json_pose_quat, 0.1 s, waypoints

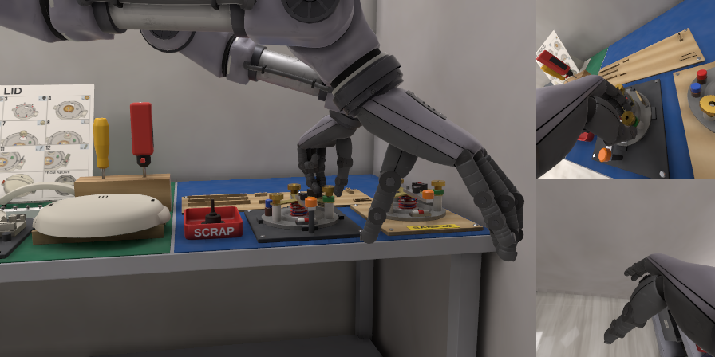R 623 -8 113, 0 0 -100, 100 0 0, 96, tips 15 -12 123, 26 105 124, 5 106 125, -16 106 122, -40 102 103. L 433 448 67, 0 0 -100, 82 -57 0, 29, tips 15 -25 124, 22 -69 126, 5 -68 125, -11 -40 66, -27 -37 59. Base. Camera 627 -523 253, -30 94 -17, 95 30 -1
{"right": {"position": [0.623, -0.008, 0.113], "rotation": [0.001, 0.707, 0.707, 0.000], "gripper": 0.096, "thumb": [0.015, -0.012, 0.123], "index": [0.026, 0.105, 0.124], "middle": [0.005, 0.106, 0.125], "ring": [-0.016, 0.106, 0.122], "little": [-0.040, 0.102, 0.103]}, "left": {"position": [0.433, 0.448, 0.067], "rotation": [0.001, 0.886, 0.464, 0.002], "gripper": 0.029, "thumb": [0.015, -0.025, 0.124], "index": [0.022, -0.069, 0.126], "middle": [0.005, -0.068, 0.125], "ring": [-0.011, -0.040, 0.066], "little": [-0.027, -0.037, 0.059]}, "base": [0.000, 0.000, 0.000]}

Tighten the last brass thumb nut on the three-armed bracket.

{"right": {"position": [0.622, -0.008, 0.113], "rotation": [0.000, 0.707, 0.707, 0.000]}, "left": {"position": [0.432, 0.449, 0.067], "rotation": [0.001, 0.792, 0.610, 0.002], "gripper": 0.028, "thumb": [0.015, -0.024, 0.124], "index": [0.022, -0.068, 0.125]}, "base": [0.000, 0.000, -0.001]}
